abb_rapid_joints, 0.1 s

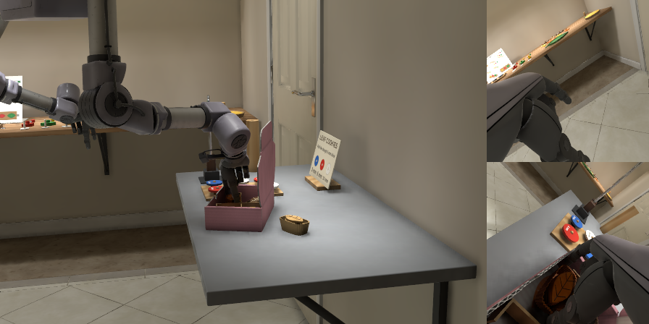R joints -14 8 99 41 -60 -73, 361 -234 824, 16 -5 -99, 49 87 4, 51, tips 15 2 125, 25 93 125, 5 43 69, -11 41 61, -27 38 55. L joints -32 29 98 -25 -48 93, 302 509 892, 18 6 -98, -54 -83 -15, 55, tips 15 1 125, 25 -94 126, 5 -44 74, -11 -40 66, -27 -38 59. Torso joints 623. Base. Camera -575 -1410 1247, 62 75 -21, 77 -64 -3
T_ROB_R: MoveAbsJ [-13.8,8.2,98.6,41.2,-59.7,-72.9], vmax, fine, tool0;
T_ROB_R: g_MoveTo 51.3;
T_ROB_R: Set_thumb [14.5,1.8,124.7];
T_ROB_R: Set_index [24.7,92.7,125.5];
T_ROB_R: Set_middle [5.0,43.5,68.8];
T_ROB_R: Set_ring [-11.5,41.1,61.2];
T_ROB_R: Set_little [-27.3,38.5,55.0];
T_ROB_L: MoveAbsJ [-32.0,28.9,98.4,-25.2,-47.7,93.4], vmax, fine, tool0;
T_ROB_L: g_MoveTo 54.9;
T_ROB_L: Set_thumb [14.6,1.4,124.5];
T_ROB_L: Set_index [24.7,-93.5,125.9];
T_ROB_L: Set_middle [5.0,-43.6,73.9];
T_ROB_L: Set_ring [-11.3,-39.9,65.8];
T_ROB_L: Set_little [-27.0,-37.6,59.5];
Set_torso [623.1];
Set_base [0.0,0.0,0.0];

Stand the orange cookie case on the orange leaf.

T_ROB_R: MoveAbsJ [-13.8,8.2,98.5,41.2,-59.6,-73.0], vmax, fine, tool0;
T_ROB_R: g_MoveTo 36.8;
T_ROB_R: Set_thumb [15.5,3.8,124.7];
T_ROB_R: Set_index [24.7,90.8,125.5];
T_ROB_R: Set_middle [5.0,43.5,69.4];
T_ROB_R: Set_ring [-11.4,41.2,61.2];
T_ROB_R: Set_little [-27.1,38.5,54.9];
T_ROB_L: g_MoveTo 54.5;
T_ROB_L: Set_thumb [14.7,1.4,124.5];
T_ROB_L: Set_index [24.6,-93.3,125.9];
T_ROB_L: Set_middle [5.0,-43.6,74.0];
T_ROB_L: Set_ring [-11.5,-39.9,65.5];
T_ROB_L: Set_little [-27.1,-37.6,59.6];
Set_base [0.1,-0.2,0.0];
